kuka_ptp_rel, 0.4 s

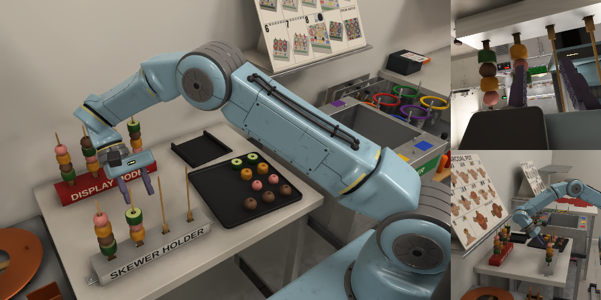R joints -27 59 1 65 -20 112 -13, 518 304 122, -65 0 -76, 0 -100 0, 41. Torso joints 576. Base. Camera -94 481 669, 67 -47 -57, -57 -82 0

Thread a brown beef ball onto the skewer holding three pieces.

PTP_REL {A1 6.28, A2 -3.30, A3 -1.45, A4 11.08, A5 0.81, A6 -8.28, A7 -3.93}
